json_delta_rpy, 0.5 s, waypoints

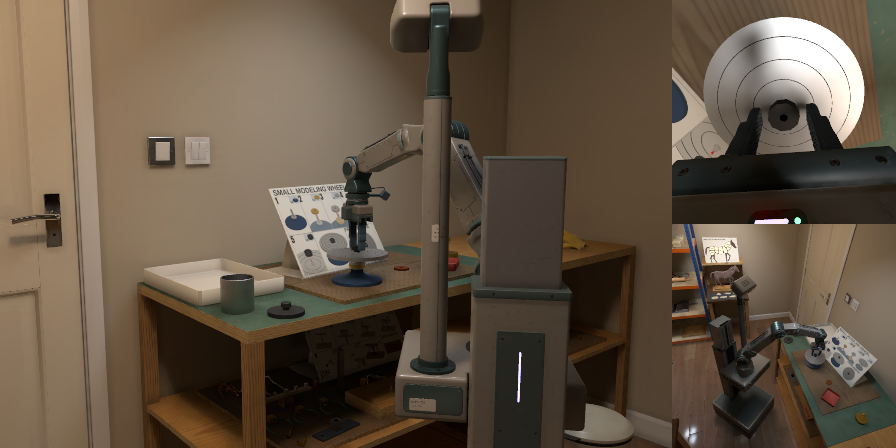R 508 385 121, 0 0 -100, -83 -56 0, 47. Base. Camera -1281 130 419, 98 17 -13, 17 -98 0

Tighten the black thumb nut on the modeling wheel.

{"arm": {"position": {"x": 0.1, "y": -0.3, "z": 1.0}, "rotation": {"roll": 0.0, "pitch": 0.1, "yaw": 61.6}}}
